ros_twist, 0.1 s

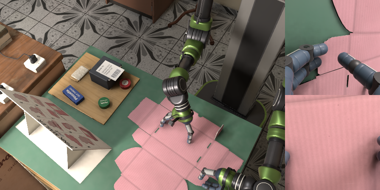R 545 -33 819, 26 -2 -96, -1 -100 2, 120, tips 0 -69 145, 12 68 147, -12 70 146. L 657 178 834, 20 -58 -79, -6 -81 58, 18, tips 0 16 145, 12 -15 147, -12 -23 149. Base. Camera 1061 255 1989, -41 -37 -83, -63 78 -4

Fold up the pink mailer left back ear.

right_twist: {linear: {x: 0.000, y: 0.000, z: 0.000}, angular: {x: 0.00, y: 0.00, z: 0.00}}
right_gripper: {position: 0.118}
right_thumb: {thumb_x: 0.000, thumb_y: 0.000, thumb_z: 0.000}
right_index: {index_x: 0.000, index_y: 0.000, index_z: 0.000}
right_middle: {middle_x: 0.000, middle_y: 0.000, middle_z: 0.000}
left_twist: {linear: {x: 0.000, y: -0.032, z: 0.063}, angular: {x: 0.11, y: 0.00, z: 0.00}}
left_gripper: {position: 0.016}
left_thumb: {thumb_x: 0.000, thumb_y: 0.000, thumb_z: 0.000}
left_index: {index_x: 0.000, index_y: 0.000, index_z: 0.000}
left_middle: {middle_x: 0.000, middle_y: 0.020, middle_z: -0.002}
cmd_vel: {linear: {x: 0.000, y: 0.000}, angular: {z: 0.00}}
